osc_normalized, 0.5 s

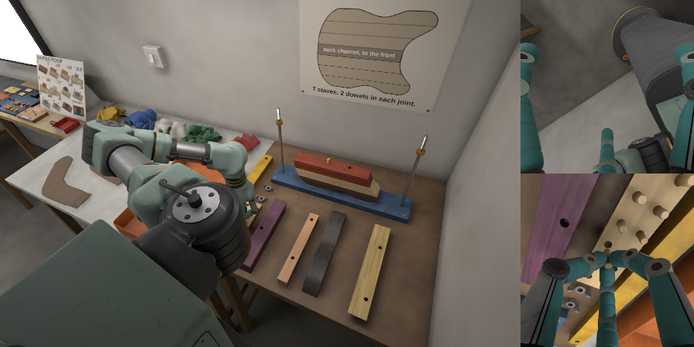R 271 -473 67, 0 0 -100, 99 16 0, 4, tips 0 -10 146, 10 6 146, -9 5 146. L 340 177 532, 0 0 -100, 0 -100 0, 142, tips 0 82 147, 71 -41 147, -71 -41 147. Base. Camera -165 -105 787, 49 -52 -70, -80 -59 -11

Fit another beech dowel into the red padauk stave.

[-0.372, -0.529, 0.255, 0.000, 0.000, 0.000, 1.00, 0.000, 0.000, 0.000, 0.000, 0.000, 0.000, -0.007, 0.003, 0.000, -0.001, -0.005, 0.001, 0.000, 0.000, 0.000, -1.00, 0.000, 0.000, 0.000, 0.000, 0.000, 0.000, 0.000, 0.000, 0.000, 0.000, 0.000, 0.000]
